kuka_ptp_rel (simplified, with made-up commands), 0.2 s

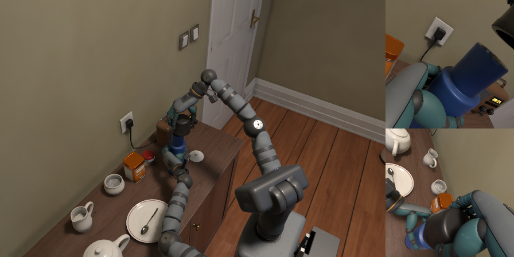R joints 131 34 -116 34 139 -92 -46, 526 -263 322, -1 0 -100, 64 77 -1, 64, tips 15 11 125, 21 90 128, 4 91 126, -13 88 122, -28 90 109. L joints 73 -7 -81 68 5 -36 146, 554 -272 150, 20 -94 -28, -98 -20 -4, 60, tips 14 -11 124, 20 -85 125, 4 -87 125, -12 -89 122, -27 -90 109. Torso joints 663. Camera 39 517 1145, 36 -64 -68, -85 -52 4

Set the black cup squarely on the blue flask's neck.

R: PTP_REL {A1 -2.21, A2 -2.78, A3 -0.10, A4 -3.57, A5 -1.50, A6 3.30, A7 3.36}
R: GRIP(49.0)
L: PTP_REL {A1 0.01, A2 -0.05, A3 -0.01, A4 -0.03, A5 0.00, A6 -0.03, A7 -0.01}
L: GRIP(44.6)
L: SET_little({little_x -1.5, little_y 0.1, little_z 0.4})
